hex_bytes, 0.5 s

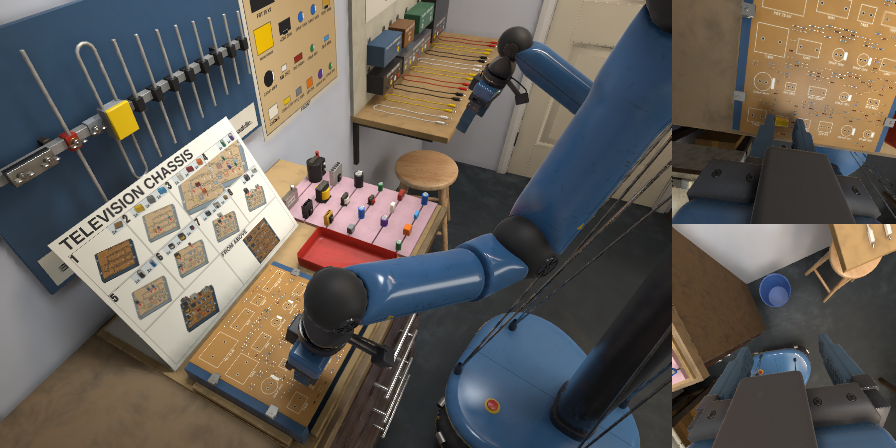R 346 590 1018, -23 96 19, 64 0 77, 94. L -69 615 317, -23 97 12, 47 0 88, 28. Base. Camera 707, -3 69 72, 100 4 0

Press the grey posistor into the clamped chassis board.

80080080080080080000094DB99788800800800B42800800800
